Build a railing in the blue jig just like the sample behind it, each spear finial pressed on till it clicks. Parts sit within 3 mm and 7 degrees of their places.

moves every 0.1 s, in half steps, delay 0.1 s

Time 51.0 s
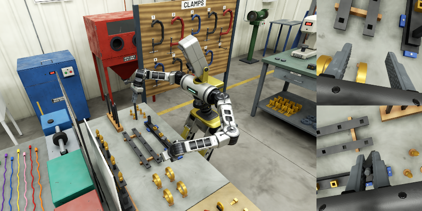C532 R450687564471594483449500586012e467666642 L502719461468579553586500551055e588675453

R575496416e490460425
R575496416e495460418
R576494418e501462412
R576494418e507468410
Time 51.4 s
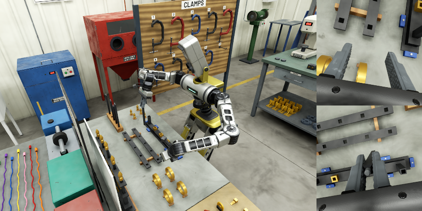C532 R467686546471594483449500586012e465657625 L502719460468579553586500551055e588674453

R578496419e515466408
R579496421e523460411
R581494424e529468410
R581494424e535478409
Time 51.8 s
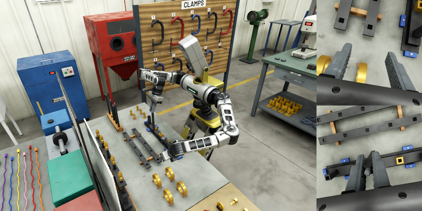C532 R484686528471594483449500586012e468649604 L502719460468579553586500551055e588674453

R581494424
R582494426
R583494428
R581496429
